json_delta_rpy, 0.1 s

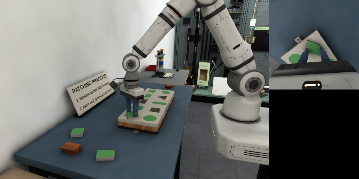R 523 139 60, 0 0 -100, 82 -58 0, 39. Base. Camera 294 863 420, 27 -91 -32, -96 -28 -1

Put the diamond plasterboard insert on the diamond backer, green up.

{"arm": {"grip": 0.44}}
